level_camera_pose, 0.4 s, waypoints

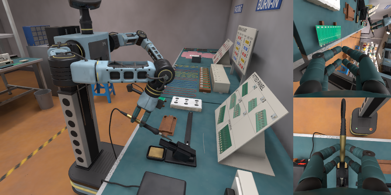R -35 360 531, -40 91 9, 22 0 98, 7, tips 19 -10 130, 19 13 130, -19 12 130, -19 -11 130. L 63 432 1046, -27 45 -85, -14 -89 -42, 0, tips 19 7 131, 19 -8 131, -19 -7 131, -19 8 131. Base. Camera 523, 0 44 90, 100 1 0
R491590383460591509522500598007t500500500i500500500m500500500r500500500 L516608512473545415486411458000t500500500i500500500m500500500r500500500 B500500500

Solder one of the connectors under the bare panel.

R491586383462592508522500598000t500525485i500463474m500463474r500535477 Lt500499500i500501500m500501500r500499500
